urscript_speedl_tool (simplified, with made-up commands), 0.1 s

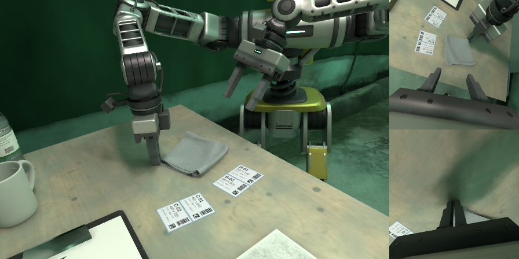R -124 342 551, 0 100 0, -2 0 100, 6. L 79 239 609, -54 82 -21, -61 -20 76, 60. Camera 1255, -4 45 89, 100 10 0

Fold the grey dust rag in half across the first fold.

right: speedl(in_tool([0.004, -0.002, -0.005, 0.00, 0.00, 0.00]), a=5)
right: rq_move(237)
left: speedl(in_tool([0.000, 0.000, 0.000, 0.00, 0.00, 0.00]), a=5)
left: rq_move(115)
